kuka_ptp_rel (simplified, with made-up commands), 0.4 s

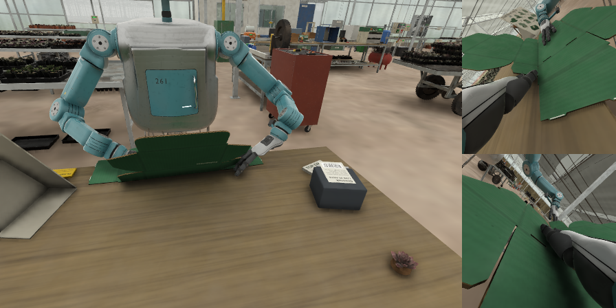R joints 16 38 -36 104 84 -47 -62, 381 -89 771, 9 37 -93, 19 91 38, 30, tips 55 104 74, 27 143 97, 5 154 102. L joints 23 50 -22 96 84 -66 -56, 449 278 806, 3 -7 -100, -38 92 -8, 30, tips 56 -104 74, 27 -143 97, 4 -153 102. Torso joints 292. Base. Camera 1139 -2 1287, -84 22 -49, 23 97 3

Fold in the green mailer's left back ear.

R: PTP_REL {A1 0.03, A2 -0.02, A3 0.01, A4 -0.10, A5 0.09, A6 -0.03, A7 -0.09}
R: GRIP(14.5)
R: SET_index({index_x -0.4, index_y 0.9, index_z -0.2})
L: PTP_REL {A1 -5.34, A2 4.92, A3 2.61, A4 9.57, A5 2.61, A6 -0.17, A7 2.01}
L: GRIP(29.2)
